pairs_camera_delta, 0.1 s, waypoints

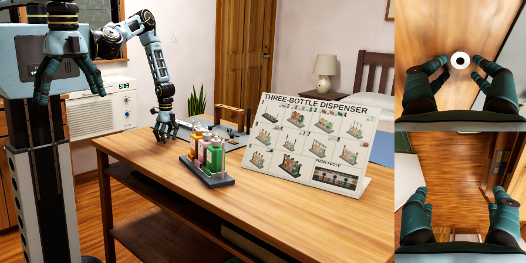R -276 -83 789, -1 95 31, 74 -20 64, 112, tips 19 -66 131, 19 66 131, -19 66 131, -19 -66 131. L -140 29 1644, 0 95 31, 62 -24 75, 43, tips 18 29 131, 19 -30 131, -19 -29 131, -19 29 131. Base. Camera 548, 1 -95 -31

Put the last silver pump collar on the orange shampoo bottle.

R: position x=-1 y=+0 z=+0 rotation rx=+0.0 ry=+0.0 rz=-0.1 | L: position x=+0 y=-1 z=+0 rotation rx=-0.3 ry=+0.4 rz=+0.3 grip=-14 thumb thumb_x=+0 thumb_y=-11 thumb_z=+0 index index_x=+0 index_y=+12 index_z=+0 middle middle_x=+0 middle_y=+11 middle_z=+0 ring ring_x=+0 ring_y=-11 ring_z=+0 | base forward=+0 left=+0 turn_left=+0.0
